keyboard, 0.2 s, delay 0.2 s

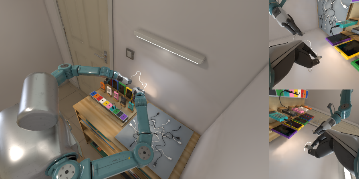R 122 728 709, 58 42 70, -77 0 64, 2, tips 18 35 124, 18 59 125, 7 45 63. L 27 757 843, 52 52 67, -79 1 61, 0, tips 16 -38 124, 17 -59 125, 7 -45 63. Base. Camera 1843, 6 71 70, 100 -9 0

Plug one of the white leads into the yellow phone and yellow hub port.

R> f25 i2 l1 x2 L> d2 f23 w3 thumb 1 0 0
